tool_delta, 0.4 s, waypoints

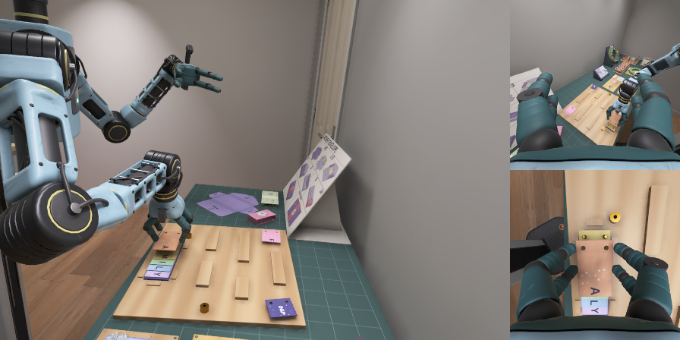R -197 419 758, 0 94 34, 100 0 1, 51, tips 19 -34 131, 19 33 131, -19 34 131, -19 -34 131. L -170 28 994, 53 16 -83, -83 -8 -55, 112, tips 19 66 131, 19 -66 131, -19 -66 131, -19 66 131. Base. Camera 481, 2 29 96, 100 -7 0

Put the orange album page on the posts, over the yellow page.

R515500510500500500501t500500500i500500500m500493499r500507499 L500500500500500500500 B500500500
